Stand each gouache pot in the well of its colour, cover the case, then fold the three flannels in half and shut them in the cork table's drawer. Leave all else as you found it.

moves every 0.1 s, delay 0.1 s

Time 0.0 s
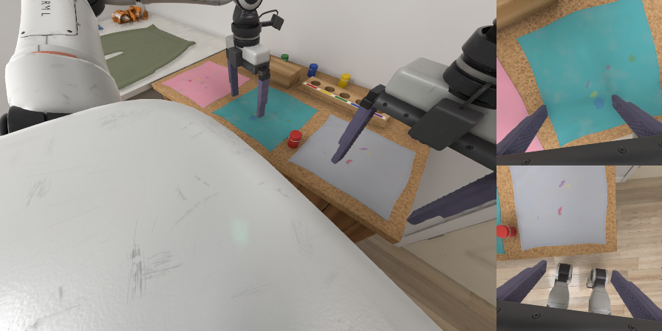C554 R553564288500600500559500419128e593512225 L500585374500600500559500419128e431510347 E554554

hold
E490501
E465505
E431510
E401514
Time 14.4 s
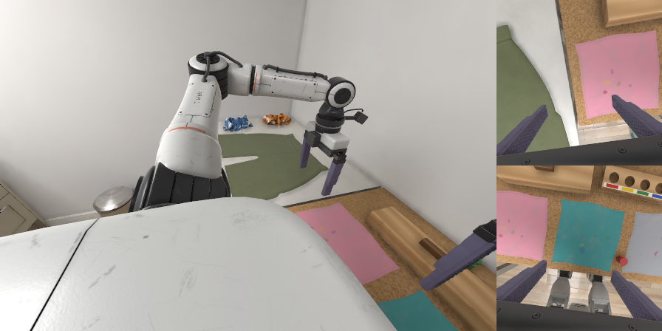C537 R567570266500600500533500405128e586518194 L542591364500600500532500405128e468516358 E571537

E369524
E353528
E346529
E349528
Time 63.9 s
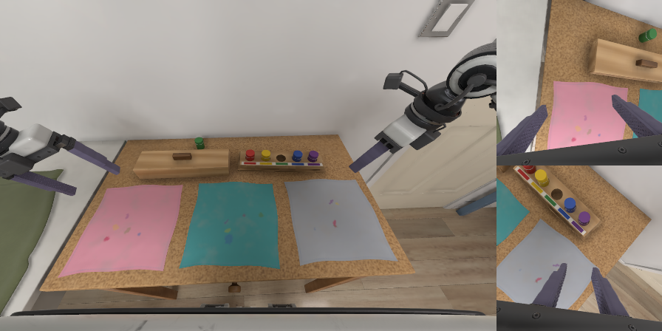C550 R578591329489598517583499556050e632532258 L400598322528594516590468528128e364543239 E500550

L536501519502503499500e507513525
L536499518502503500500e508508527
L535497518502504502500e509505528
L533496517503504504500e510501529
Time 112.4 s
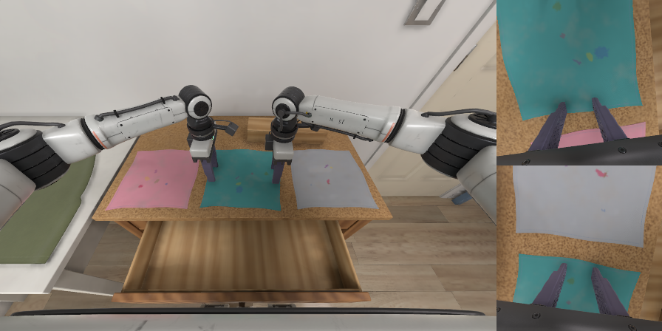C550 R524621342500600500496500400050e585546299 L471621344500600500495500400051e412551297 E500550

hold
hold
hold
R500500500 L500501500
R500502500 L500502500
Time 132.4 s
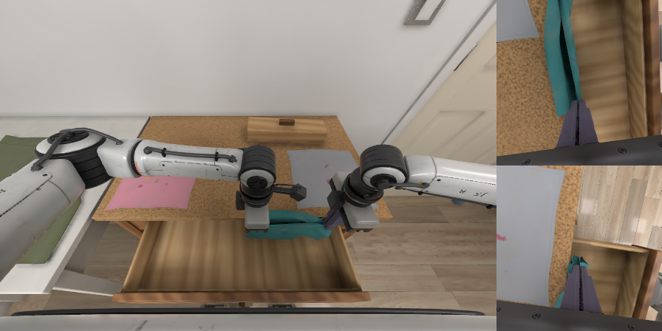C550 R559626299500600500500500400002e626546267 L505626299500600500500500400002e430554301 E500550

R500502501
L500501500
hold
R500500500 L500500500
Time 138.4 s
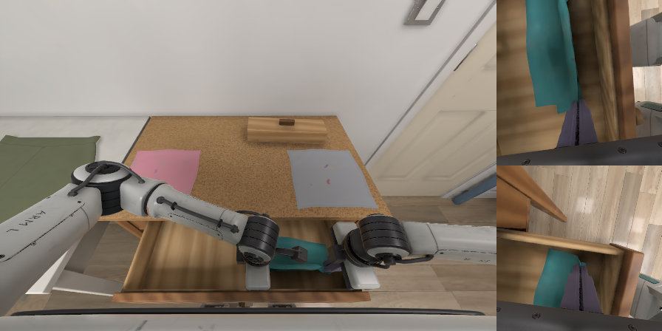C550 R559645274500600500500500400002e629554258 L506645274500600500500500400002e434569296 E500550

R500510492 L500510491
R500510492e500502499 L500511492
R500509493e500501500 L500509493
R500507495 L500507494
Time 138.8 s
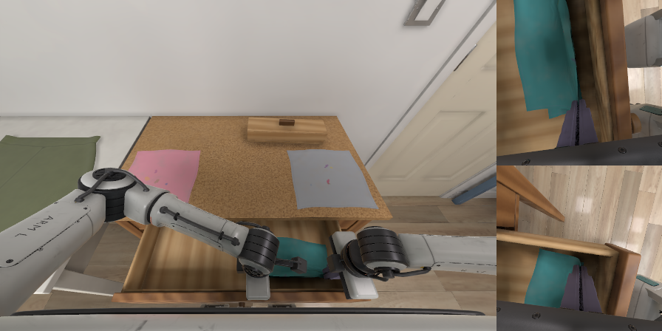C550 R559650271500600500500500400002e628556258 L506650271500600500500500400002e435572294 E500550

R500505496500501500500 L500505496
R500503498 L500503499
hold
hold
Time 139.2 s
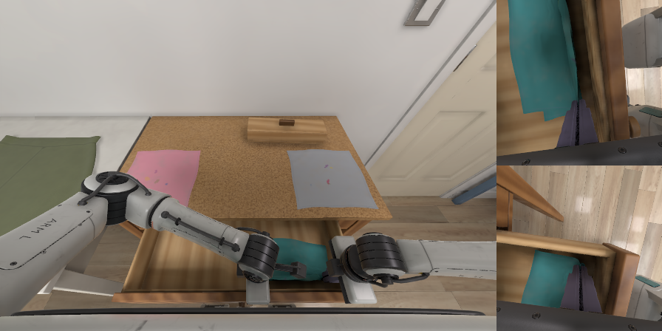C550 R559652270500600500499500400002e628557257 L506652270500600500500500400002e435573294 E500550

R500500500
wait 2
R500500499 L500500499
R500500498 L500500497
R501500496 L500499495
R501499495 L500499495
R500499494 L500500495
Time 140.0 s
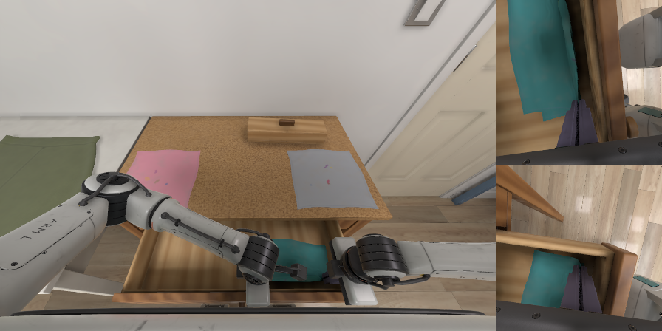C550 R559652269500600500500500400002e628557257 L506651269500600500500500400002e435573293 E500550

R500499494 L500500494
R500499494500499500500 L500499494
R500500494 L500499494
R500500495 L500500494
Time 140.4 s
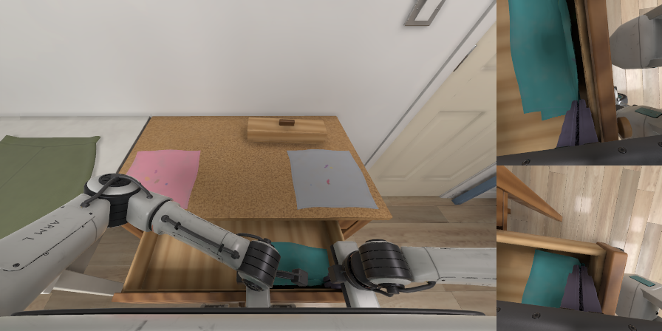C550 R559651267500600500500500400002e629557256 L506651267500600500500500400002e436574293 E500550

R500500492 L500499491499500501500
R500499492 L500499491
R500499493 L500499492
hold
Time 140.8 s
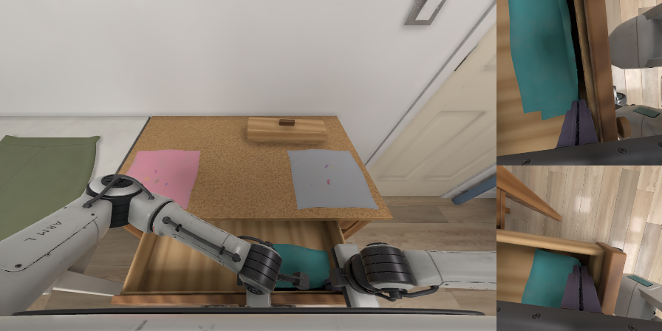C550 R559651265500600500500500400002e629557255 L506651265499600500500500400002e437574293 E500550

hold
L500499495
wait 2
B498500500
B496500500
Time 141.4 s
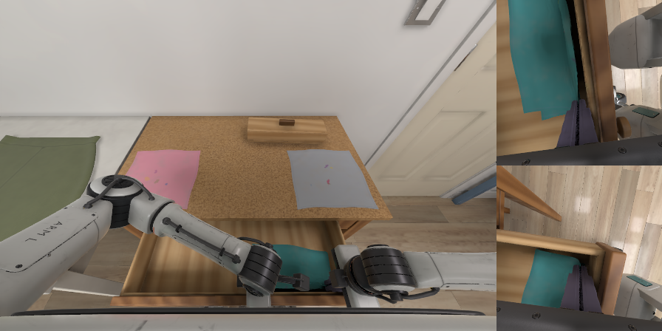C551 R559651264500600500500500400002e629557255 L506651265499600500500500400002e437574292 E500550

B493500500
B492500500
B492500500
B492500500
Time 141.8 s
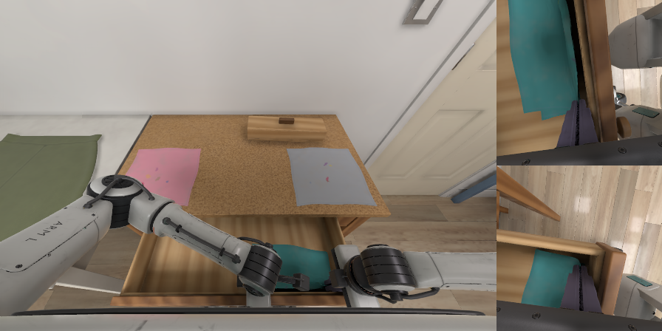C550 R559651265500600500500500400002e629557255 L506651265499600500500500400002e437574292 E500550

B494500500
hold
hold
R500500500500500500500 L500500500500500500500
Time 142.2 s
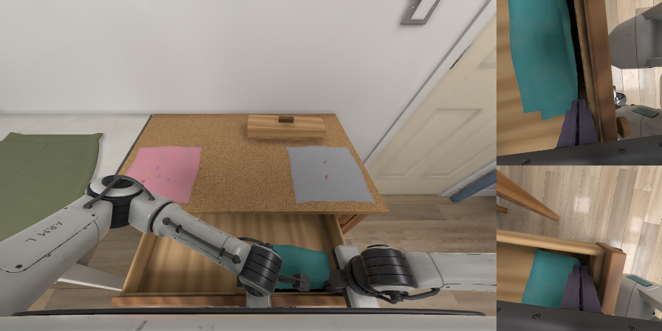C550 R559651264500600500500500400002e629557255 L506651264499600500500500400002e437574292 E500550

R500499501 L500499501
R500497503 L500497502
R500495504 L500495504
R500493505 L500493506
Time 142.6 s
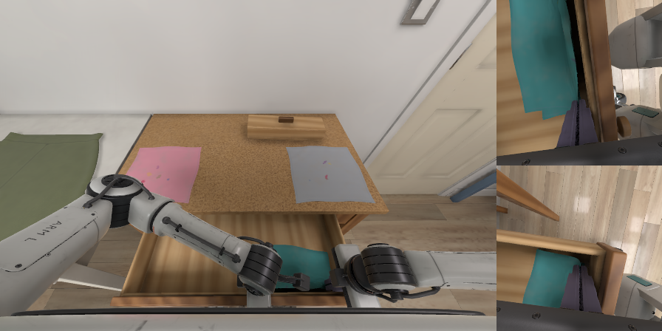C550 R559650265500600500500500400002e629557255 L506650266499600500500500400002e437574293 E500550

R500490508 L500490508
R500488509 L500488509
R500487510 L500487510500500499500
R500487510 L500487510
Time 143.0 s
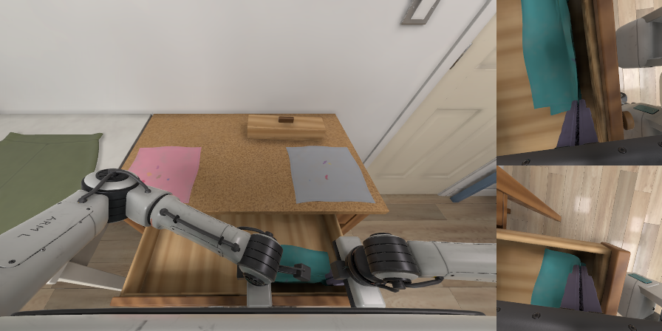C550 R559645269500600500500500400002e629554256 L506645269500600500500500400002e435571295 E500550

R500487510 L500487509
R500487509 L500487509
R500487510 L500487510
R500487510 L499487510
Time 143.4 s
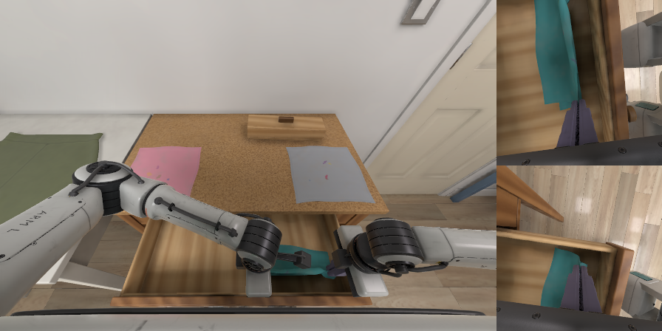C550 R559639274500600500500500400002e630552257 L506639274500600500500500400002e434567297 E500550

R500487510 L500486510
R500487510 L500487510
R500487510 L500488511
R500488511 L500488511
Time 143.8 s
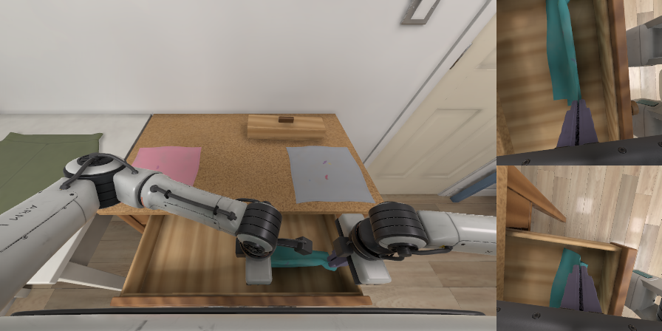C550 R559633278500600500500500400002e630549258 L506633278500600500500500400002e433564298 E500550

R500488511 L500487511
R500487512 L499487511
R500487512 L500487512
R500487512 L500488513
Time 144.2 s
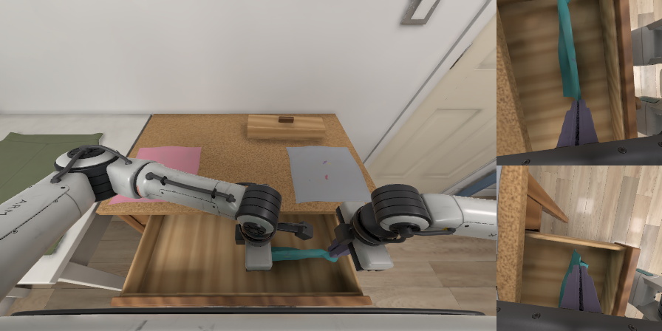C550 R559628283500600500500500400002e630547260 L506628283500600500500500400002e432560299 E500550

R500489513 L499489513
R500491514 L499491513
R500494514 L500493513
R500497514 L500496514
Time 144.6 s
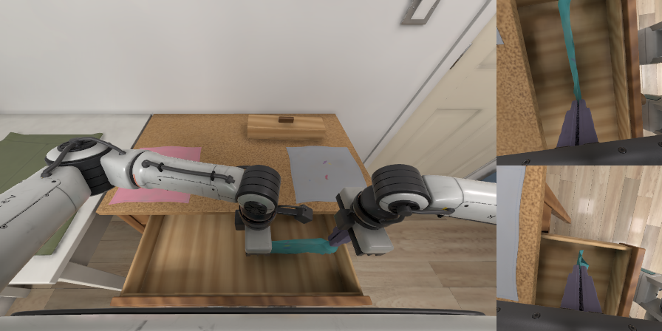C550 R559623289500600500500500400002e629546262 L506623289500600500500500400002e431557300 E500550

R500499515 L500499515
R500499515e497496507 L500500515
R500500516 L500500516
R499500516 L500500516
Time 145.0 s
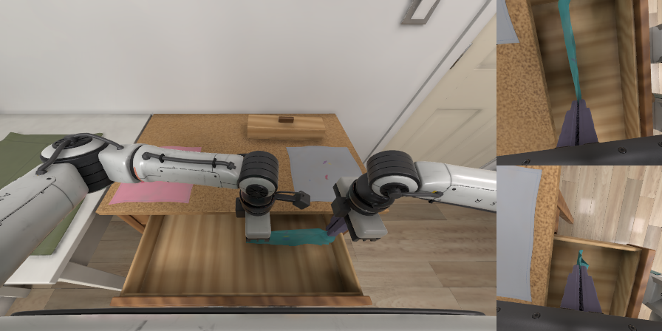C550 R559623296500600500500500400002e627545265 L506623296500600500500500400002e430556301 E500550

R499500516 L499500516
R500500516 L499500516
R500500514 L500500514
R500500511 L500500511
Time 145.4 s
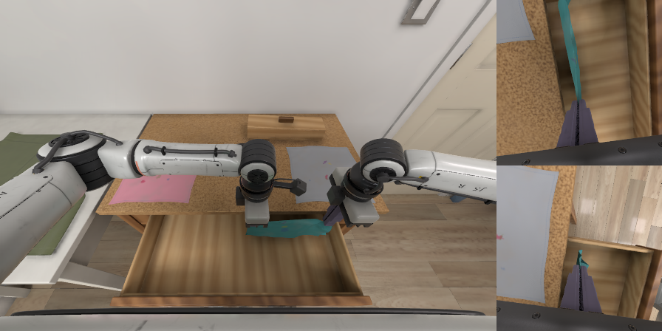C550 R559623302500600500500500400002e625545268 L505623302500600500500500400002e430555301 E500550

R500500508 L500500508
R500500505 L500500505
hold
hold
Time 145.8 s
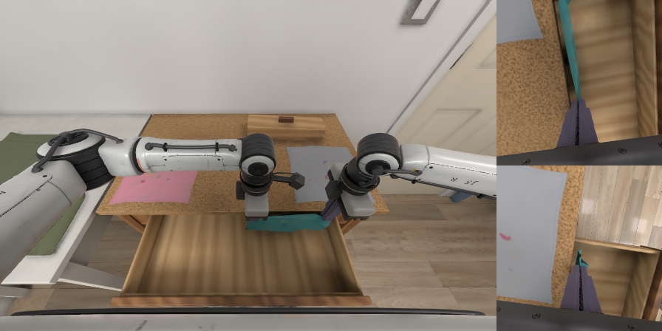C550 R559623305500600500500500400002e624545269 L505623305500600500500500400002e430555301 E500550

hold
hold
hold
R500500499 L500500499
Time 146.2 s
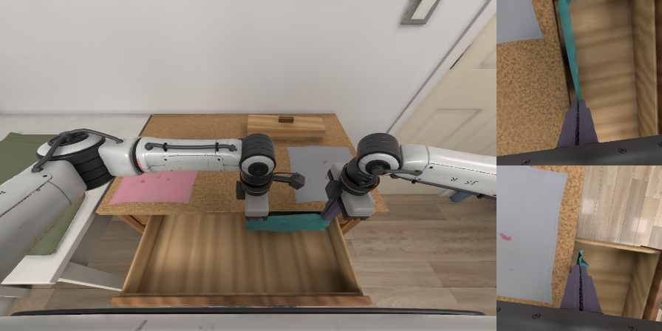C550 R559623305500600500500500400002e624545269 L505623305500600500500500400002e430555301 E500550

hold
hold
hold
hold
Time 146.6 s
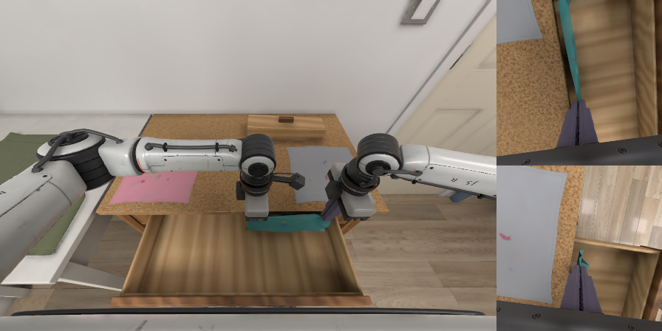C550 R559623305500600500500500400002e624545269 L505623305500600500500500400002e430555301 E500550

hold
hold
hold
hold
